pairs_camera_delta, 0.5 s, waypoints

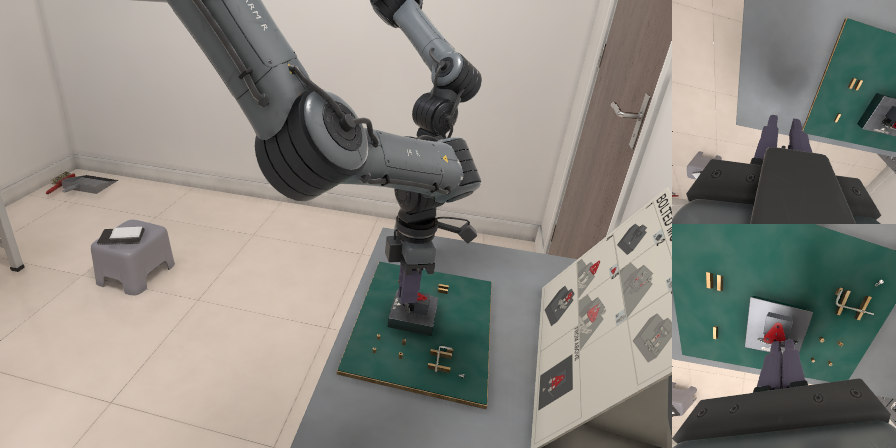R 129 125 927, -3 87 49, 14 49 -86, 6. L 188 -35 1111, -3 87 49, -22 47 -85, 20. Base. Camera 629, 3 -87 -49

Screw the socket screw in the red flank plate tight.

R: position x=+1 y=-4 z=+7 rotation rx=-1.1 ry=+37.2 rz=+20.6 grip=+15 | L: position x=+0 y=+0 z=+0
